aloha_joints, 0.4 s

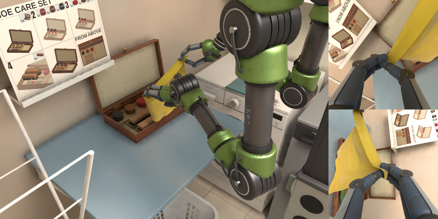R joints 3 -5 130 26 -104 -19, 532 -121 1227, 78 53 -35, 41 0 91, 0, tips 0 -3 143, 12 1 147, -12 2 146. L joints -20 -17 126 10 -67 43, 523 91 1164, 95 1 -31, -24 -61 -76, 0, tips 0 -2 142, 12 1 144, -12 -7 146. Torso joints 839. Base. Camera -179 808 1815, 53 -61 -59, -75 -66 -1
[-0.349, -0.294, 2.202, 0.176, -1.172, 0.744, 0.00, 0.000, -0.002, 0.142, 0.012, 0.001, 0.144, -0.012, -0.007, 0.146, 0.058, -0.088, 2.271, 0.450, -1.810, -0.326, 0.00, 0.000, -0.003, 0.143, 0.012, 0.001, 0.147, -0.012, 0.002, 0.146, 0.839, 0.000, 0.000, 0.000]

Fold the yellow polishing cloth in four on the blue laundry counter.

[-0.186, -0.360, 2.102, 0.684, -0.965, 0.337, 0.00, 0.000, -0.025, 0.126, 0.012, 0.018, 0.134, -0.012, 0.016, 0.134, 0.022, -0.064, 2.341, 0.429, -1.843, -0.268, 0.00, 0.000, 0.022, 0.126, 0.012, -0.023, 0.131, -0.012, -0.021, 0.132, 0.839, 0.000, 0.000, 0.000]
